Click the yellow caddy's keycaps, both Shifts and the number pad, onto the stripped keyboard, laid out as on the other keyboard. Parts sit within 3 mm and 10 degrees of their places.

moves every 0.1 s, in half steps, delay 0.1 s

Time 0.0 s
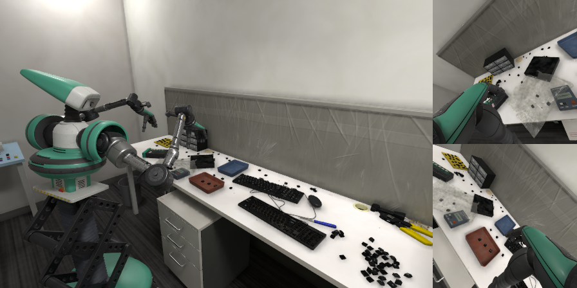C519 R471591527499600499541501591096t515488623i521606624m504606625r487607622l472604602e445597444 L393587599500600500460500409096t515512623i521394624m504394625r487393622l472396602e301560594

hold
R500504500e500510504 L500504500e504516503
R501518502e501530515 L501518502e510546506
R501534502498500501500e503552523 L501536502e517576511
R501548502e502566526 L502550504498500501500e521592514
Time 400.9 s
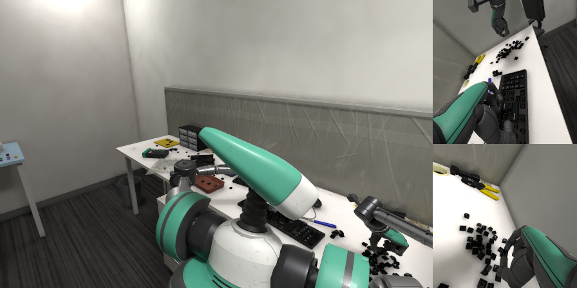C519 R643649398500600500600500506003t518534606i518559608m507545565r490543557l478541552e638592313 L570651461501600500404501526027t517482607i517425608m506457574r490460566l479461559e465600461

L393492564499452503500e399500464
L406494557499456503500e419504465
L432496542499468503500e443506473
L457496526501480502500e466502482
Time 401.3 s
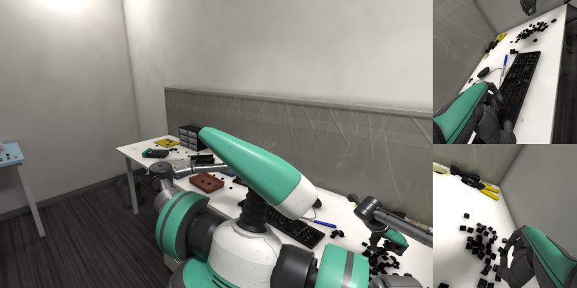C519 R643649398500600500600500506003t518534606i518559608m507545565r490543557l479541552e638592313 L550649473501600500400501494027t517482607i517425608m506457574r490460566l479461559e442600454

L481498512
hold
L500502500498500501500
hold
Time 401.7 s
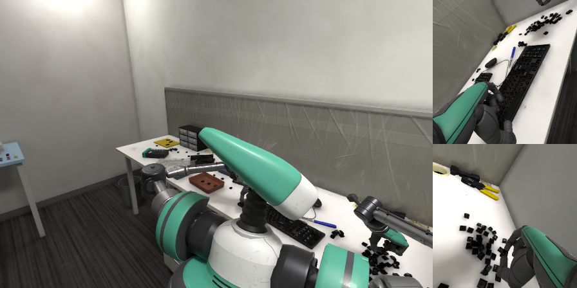C519 R643649398500600500600500506003t518534606i518559608m507545565r490543557l479541552e638592313 L542648478500600500402500481027t517482607i517425608m506457574r490460566l479461559e438600451

L500500500500500500500
B500501500
B497508498
B492520494
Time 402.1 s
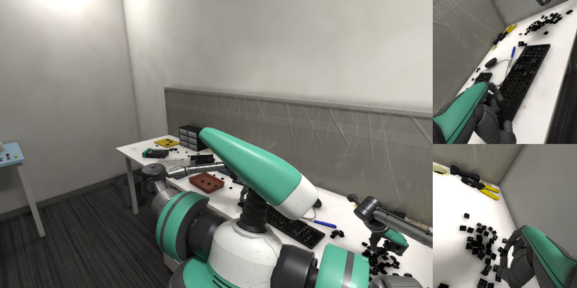C519 R643649398500600500600500506003t518534606i518559608m507545565r490543557l478541552e638592314 L542648478500600500402500481027t517482607i517425608m506457574r490460566l479461559e438601451

B488530491
B487533491
B489528493
B494516496
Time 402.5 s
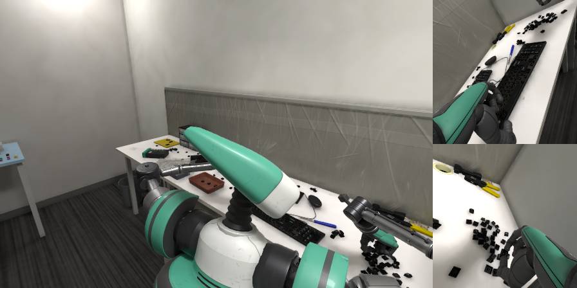C519 R635649398500600500600500504003t518534606i518559608m507545565r490543557l478541552e626592313 L535648480500600500401500483027t517482607i517425608m506457574r490460566l479461559e429600455

hold
hold
hold
hold
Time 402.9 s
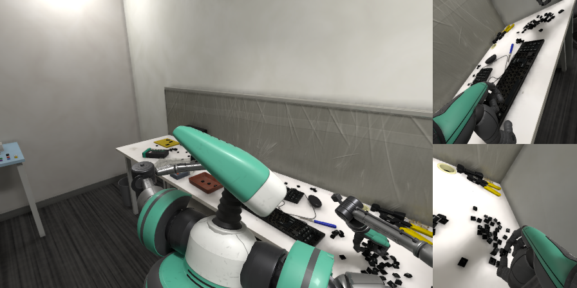C519 R629649398500600500600500503003t518534606i518559608m507545565r490543557l479541552e622592313 L530648481500600500401500484027t517482607i517425608m506457574r490460566l479461559e426601457

hold
Rt500503499i501496497
hold
hold
